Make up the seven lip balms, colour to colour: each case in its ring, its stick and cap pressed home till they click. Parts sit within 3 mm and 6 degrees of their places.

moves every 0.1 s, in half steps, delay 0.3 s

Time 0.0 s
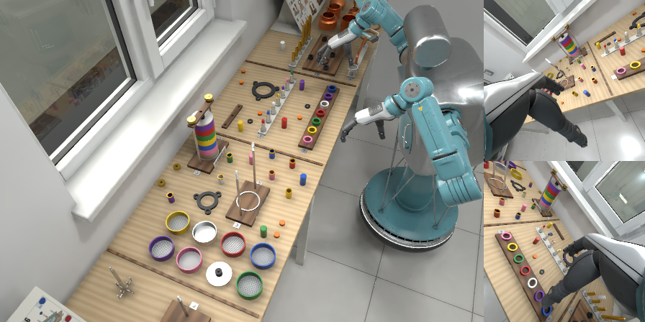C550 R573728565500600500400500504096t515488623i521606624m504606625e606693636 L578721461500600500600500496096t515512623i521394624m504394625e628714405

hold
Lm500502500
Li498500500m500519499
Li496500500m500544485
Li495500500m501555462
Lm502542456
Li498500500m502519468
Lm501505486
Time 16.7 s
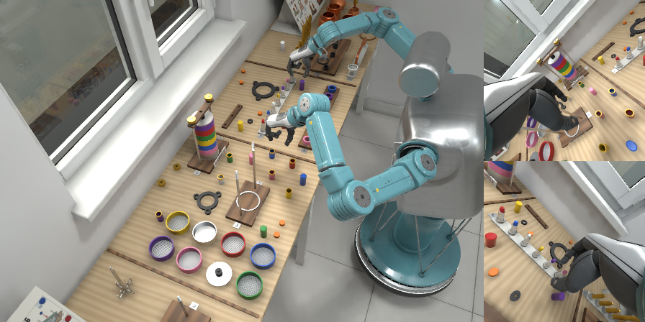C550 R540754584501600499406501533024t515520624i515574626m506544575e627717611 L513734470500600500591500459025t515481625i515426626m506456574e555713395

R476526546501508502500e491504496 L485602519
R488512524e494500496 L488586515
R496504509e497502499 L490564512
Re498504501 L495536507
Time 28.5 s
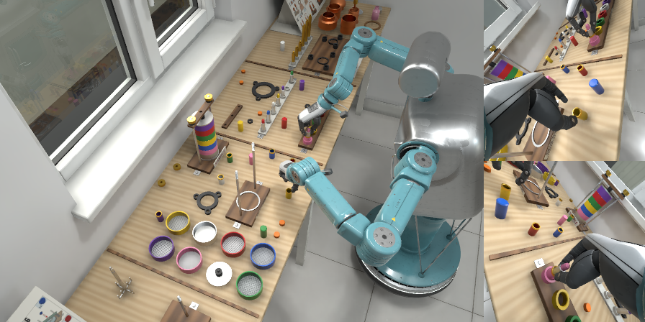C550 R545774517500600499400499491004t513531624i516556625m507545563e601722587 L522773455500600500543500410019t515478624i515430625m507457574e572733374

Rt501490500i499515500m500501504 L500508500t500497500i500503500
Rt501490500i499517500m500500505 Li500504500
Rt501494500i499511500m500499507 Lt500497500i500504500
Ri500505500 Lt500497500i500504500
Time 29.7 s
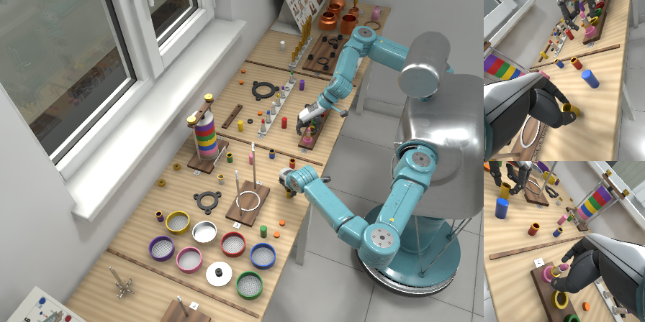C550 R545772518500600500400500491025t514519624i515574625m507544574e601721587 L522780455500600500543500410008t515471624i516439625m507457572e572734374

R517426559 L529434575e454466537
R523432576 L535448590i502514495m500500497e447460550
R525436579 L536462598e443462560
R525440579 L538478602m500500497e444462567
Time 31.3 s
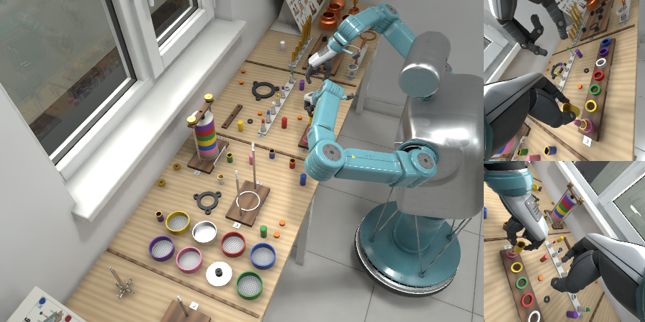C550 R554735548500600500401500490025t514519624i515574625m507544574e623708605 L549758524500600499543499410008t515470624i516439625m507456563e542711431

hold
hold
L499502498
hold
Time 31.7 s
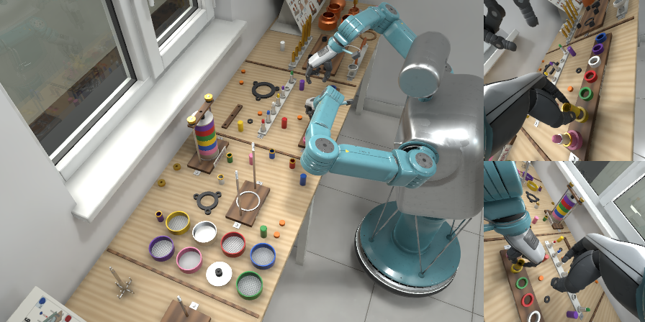C550 R554735548500600500401500490025t514519624i515574625m507544574e623708605 L552770530500600500543500410008t515470624i516439625m507456563e541715438

hold
hold
L497500499
hold
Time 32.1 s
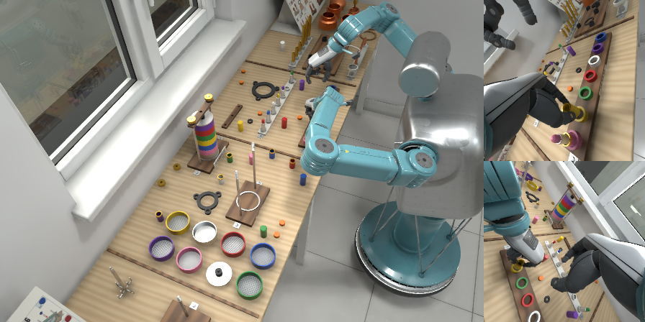C550 R554735548500600500401500490025t514519624i515574625m507544574e624707605 L552770530500600500543500410008t515470624i516439625m507456563e541716438

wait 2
L501510502
L501518502
L500522500
L500522500
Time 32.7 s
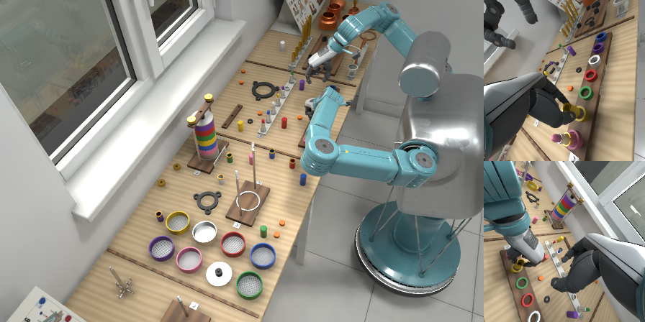C550 R554735548500600500401500490025t514519624i515574625m507544574e624707605 L551770530500600500543500410008t515470624i516439625m507456563e541716437

L500522500
L500520500
L500516500
L500510500
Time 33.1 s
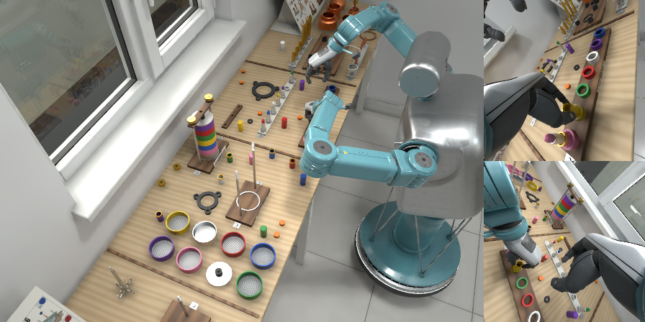C550 R554735548500600500401500490025t514519624i515574625m507544574e624707605 L551775530500600500543500410008t515470624i516439625m507456563e540718438

L500506500
hold
L500500500
hold
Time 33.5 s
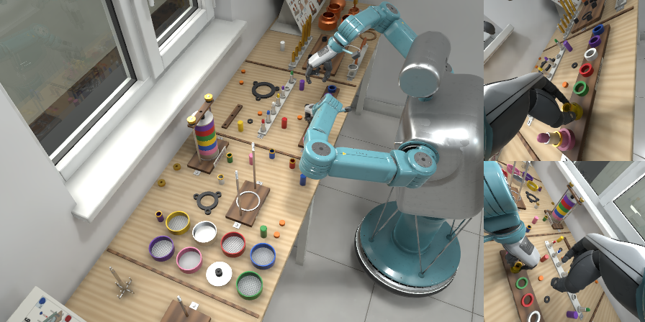C550 R554735548500600500401500490025t514519624i515574625m507544574e624707605 L551778530500600500543500410008t515470624i516439625m507456563e540720438

R499502503 Lt501489497i501510497
R495510521 Lt500496499i500503499
R490522541500502500500 Lt500501500i500499500
R483534563 Li500499500
R479540573 L500496500t500502500i500499500
R483536567 L500480500t500502500i500498500
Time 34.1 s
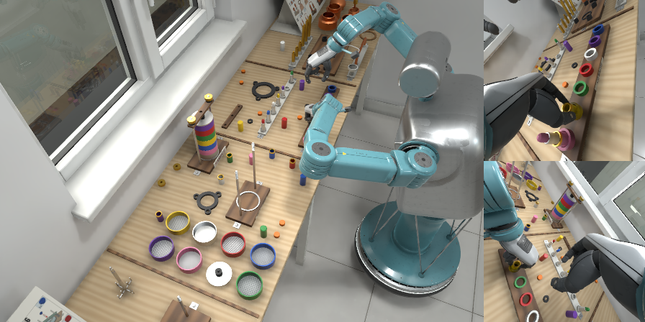C550 R554736551500600500401500490025t514519624i515574625m507544574e624708606 L551778530500600500543500410009t515471624i515438625m507456563e540720438

R488528551502500499500 L498458501t500506500i500494500m500500502
R494514528 L494432496t500508500i500491500m500501505e509462491
L483416488i500492500m499500506e512454480
L461414477m499500506e512462467
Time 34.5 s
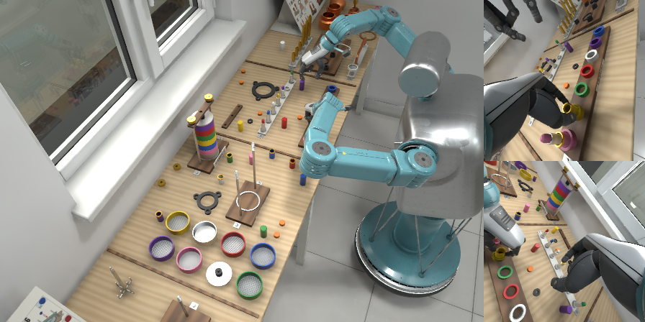C550 R550744565500600500400500491025t514519624i515574625m507544574e628715611 L551775530500600500543500410013t515473624i515435625m507456563e540720438

R500498500 L442422465i500498500m500500506
L425438455
L414452450m500500503
L408466448
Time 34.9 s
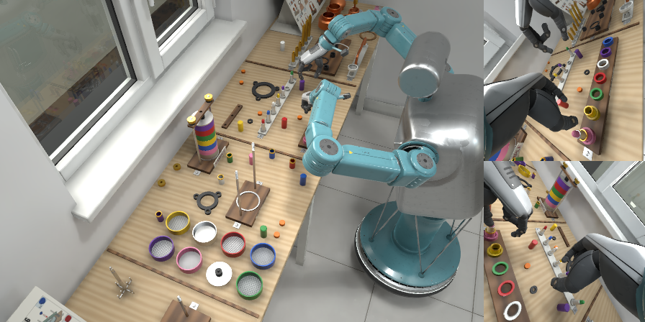C550 R550745567500600500400500491025t514519624i515574625m507544574e629717612 L546758527500600500543500410024t515480624i515427625m506456570e542712434

L407476444e506508459
L406480443
L409480445499500503500
L423486454
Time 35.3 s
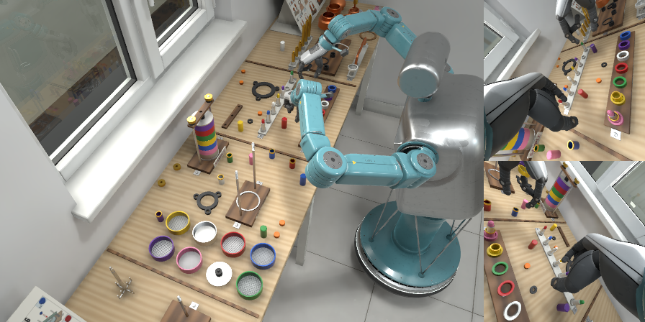C550 R549745567500600500400500491025t514519624i515574625m507544574e629717612 L527749516501600500543500410024t515481624i515426625m506456574e543712424

L440490466
L468494481
L490498494
hold
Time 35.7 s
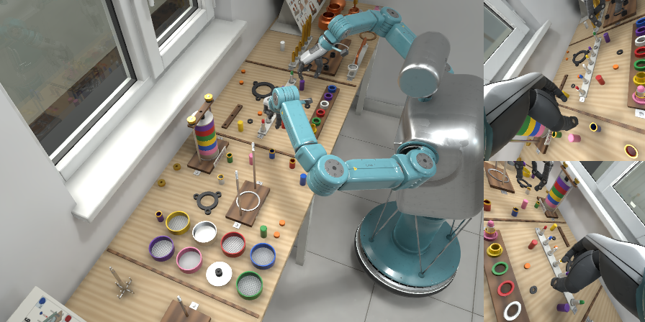C550 R549745567500600500400500491025t514519624i515574625m507544574e629717612 L510745506500600500543500410025t515481624i515426625m506456574e543714418

hold
hold
hold
L501500502
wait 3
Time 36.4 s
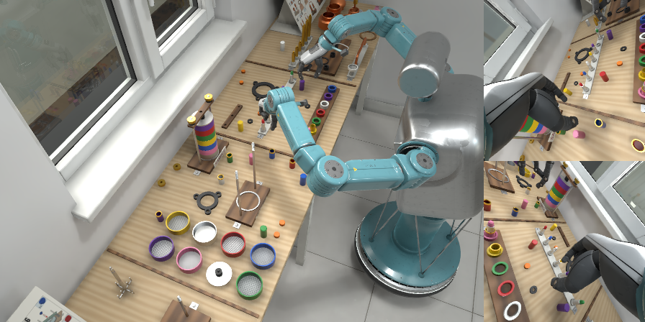C550 R549745567500600500400500491025t514519624i515574625m507544574e629717612 L507745504500600500543500410025t515481624i515426625m506456574e543715418

B501502500
B505509500
L500500500 B510518500
B516527500
B521536500
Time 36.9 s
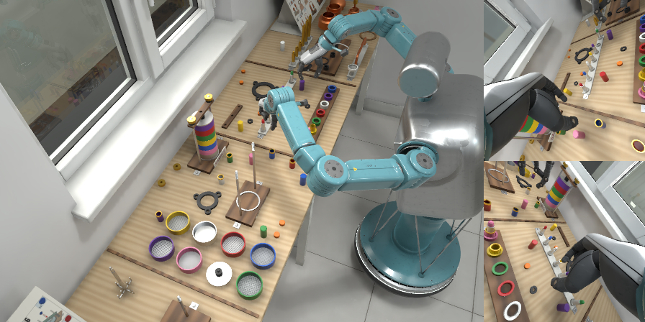C550 R549745567500600500400500491025t514519624i515574625m507544574e629717612 L507745504500600500543500410025t515481624i515426625m506456574e543715418

B525543499
B528548499
B530552500
B532555500
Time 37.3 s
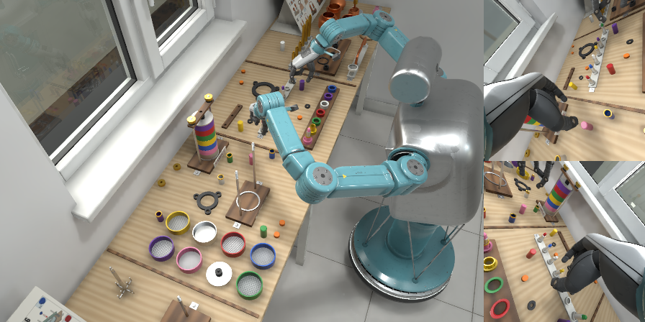C550 R539745560500600500400500491025t514519624i515574625m507544574e619717604 L497744497499600500543500410025t515481624i515426625m506456574e533715411

B533557499
B532557499
B531554499
B530551500
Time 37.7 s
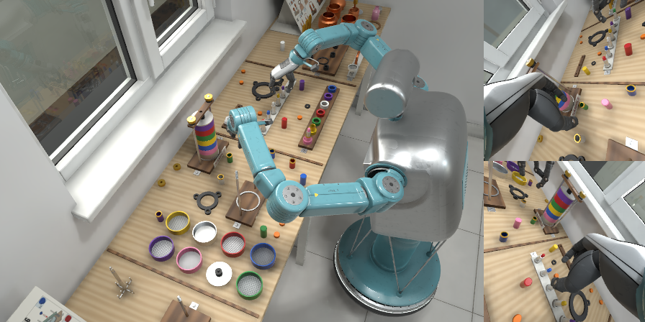C550 R518745545500600500400500491025t514519624i515574625m507544574e597717589 L475744482500600500543500410025t515481624i515426625m506456574e511715396

B527546500
B523540500
B519533500
B514525499
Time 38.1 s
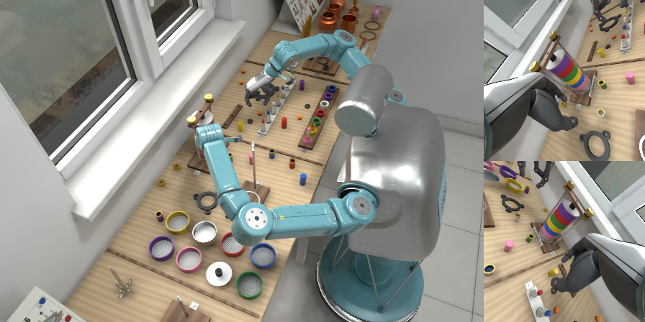C550 R495745528500600500400500491025t514519624i515574625m507544574e575717573 L452744466500600500543500410025t515481624i515426625m506456574e488715379

B509515499
B504506500
hold
hold
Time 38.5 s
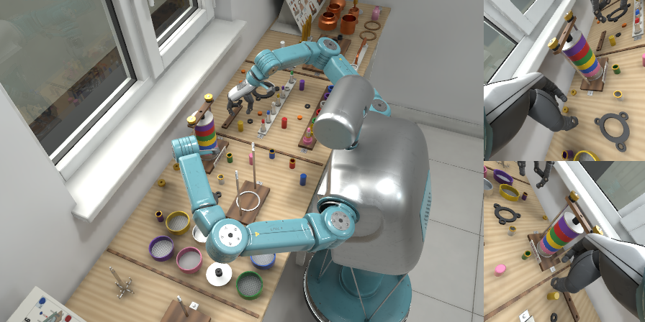C550 R480745518501600501400501491025t514519624i515574625m507544574e561717563 L438745456500600500542500409025t515481624i515426625m506456574e474715369

hold
hold
R502510477500490500500 L485514488500508500500
R502520452500480500500 L468526476500516500500
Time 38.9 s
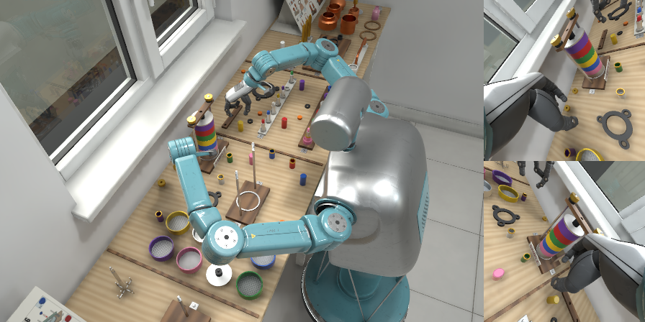C550 R479745518500600500400500491025t514519624i515574625m507544574e559717562 L437744455500600500542500409025t515481624i515426625m506456574e472715369

R497532428500476500500 L450540463500518500500
R492538414500476500500 L442548456500518500500
R485542409500476500500 L438552453500518500500
R477542411500478500500e449510465 L438552453500520500500
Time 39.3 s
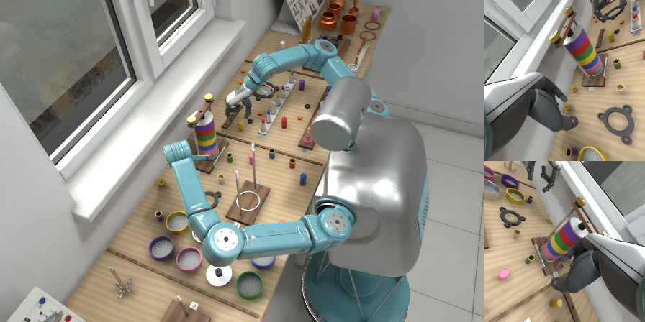C550 R479747513500600500401500484025t514519624i515574625m507544574e557718561 L433747453500600500537500407025t515481624i515426625m506456574e472717368

R468542415498478501500e445512458 L439552455500520500500
R461542419498476501500e442518451 L440550457500518500500
R452542423500476500500 L447542462500518500500
R448540428500476500500 L460532471500518500500
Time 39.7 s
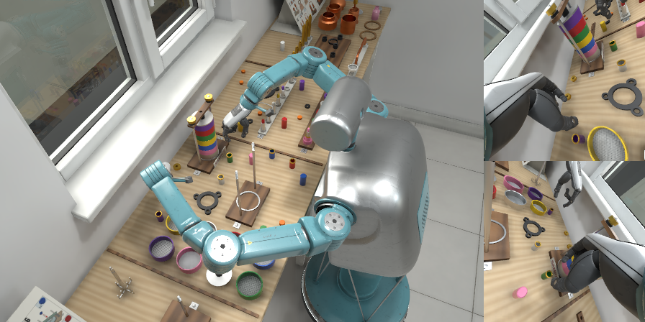C550 R476755494500600501405501468025t514519624i515574625m507544574e547721555 L421758443500600500524500403025t515481624i515426625m506456574e470725368

R452532441498476501500 L478518484498512501500
R461524459498478501500
R478512480
R492504493499496503500
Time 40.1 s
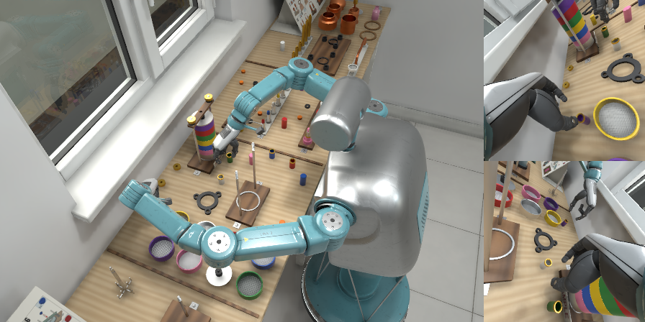C550 R466764478501600501413501451025t514519624i515574625m507544574e534725544 L410767435501600501511501401025t515481624i515426625m506456574e468730374

hold
R501500502500500500500
hold
R500504500t501502500i500498500
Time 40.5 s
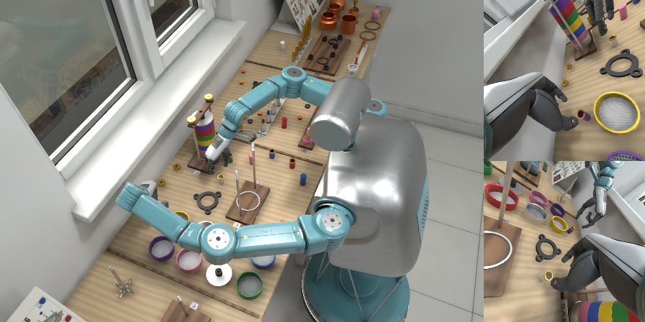C550 R461767472500600500418500443025t514519624i515574625m507544574e530728538 L409767434500600500509500400025t515481624i515426625m506456574e468730376

R501528502
R501552502t501507499i501493499m500500499
R501562502t500503500i500497500m500500501e503526505
R501558502t500503500i500497500m499500500
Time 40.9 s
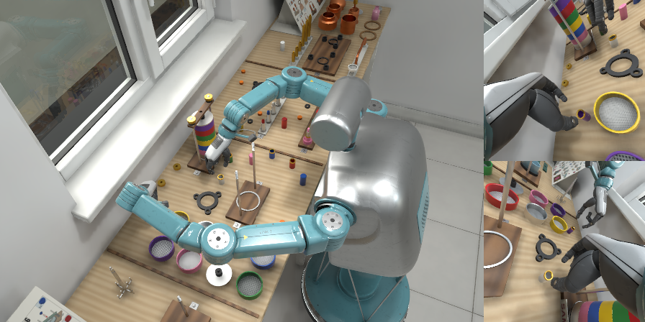C550 R461768472500600500418500443024t515520624i515574625m507544574e530728538 L409767434500600500509500400025t515481624i515426625m506456574e468730376

R501538502t499499501i499501501m500500501
R500520500t500502501i500497501
R500506500t500503500i500496500
Rt500505500i500494500
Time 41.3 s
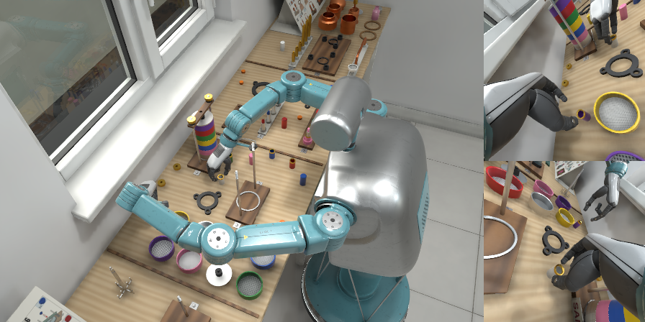C550 R461780473500600500418500443018t515524624i516570625m506544574e530734539 L409767434500600500509500400025t515481624i515426625m506456574e468730376

Rt500505500i500493500
hold
Rt500504500i501493500
Rt500503499i500494498
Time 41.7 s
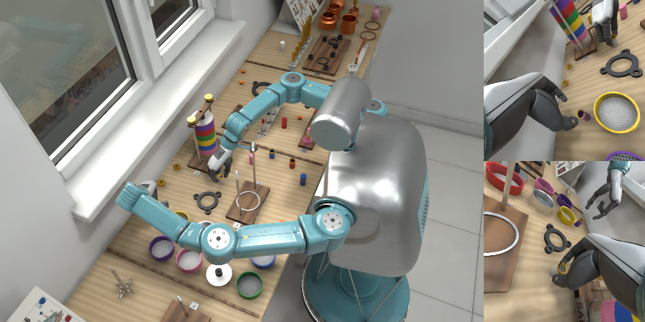C550 R461782473500600500418500443012t515527624i515566626m507544574e530735539 L409767434500600500509500400025t515481624i515426625m506456574e468730376

R498498501t501509497i502489496m500500497
R498480501500504500500t501516495i502485494
R501456502500508500500m500500497
R514434511500510500500t501517495i502486495m500500497
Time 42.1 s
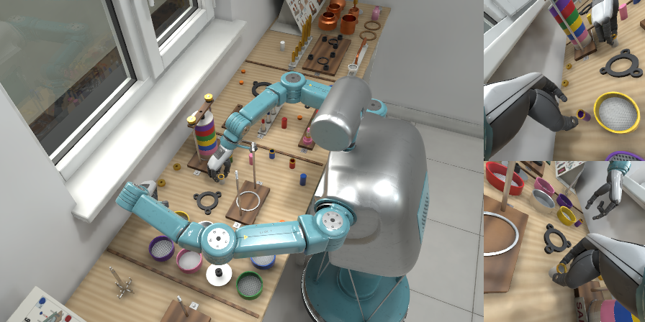C550 R461782473500600500418500443010t515528625i515561626m507544574e531735539 L409767435500600500509500400025t515481624i515426625m506456574e468730376

R528424524500510500500m500500497
R550432544500510500500m500500497e540458547
R568450562500510500500m500500497e559464564
R579470572500510500500
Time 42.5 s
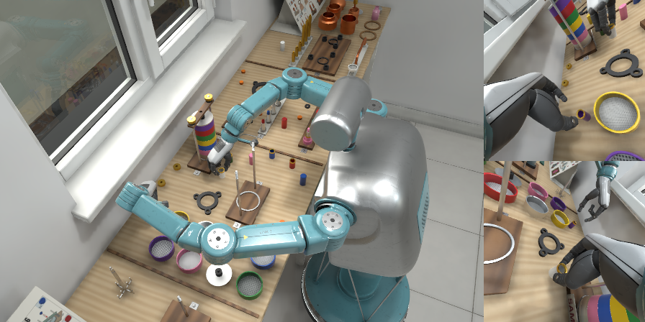C550 R463771474500600500415500447008t515529624i515561625m507544570e531731540 L409767434500600500509500400025t515481624i515426625m506456574e468730376

R583486575500510500500m500500497
R586500577501510497500
R586506577501510497500t502516495m500500497
R586508577501510497500
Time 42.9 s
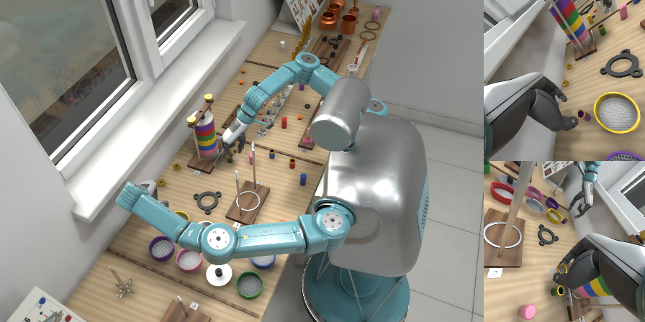C550 R477762487499600500411499454008t515529624i515561625m507544567e543724552 L409767435500600500509500400025t515481624i515426625m506456574e468730376

R586510577499510498500e609510548
R586510577499510498500m500501498e619510540
R586508577499510498500e622512528
R585508575501510497500e626514519
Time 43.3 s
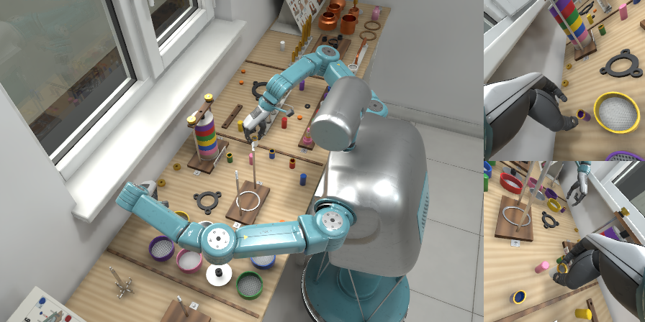C550 R496763503499600501408500461008t515529624i515561625m507544564e563726566 L409767434500600500509500400025t515481624i515426625m506456574e468730376

R584510576501508497500
R585508578502508499500
R585508578500510500500
R585508575499510498500
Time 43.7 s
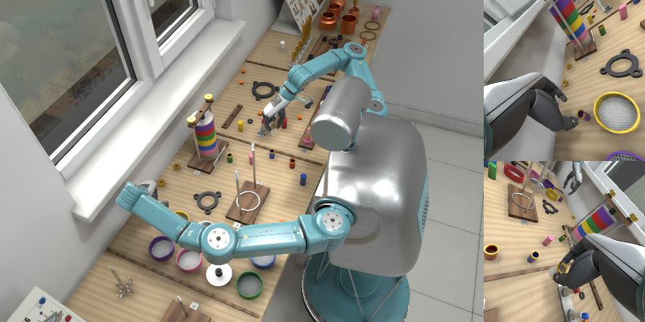C550 R514764520500600500405500468009t515530624i515561625m507545562e589729572 L409767435500600500509500400025t515481624i515426625m506456574e468730376

R585508575499510498500
R585508578501510497500e615516448
R585506578502510499500e602522441
R584506576500510500500
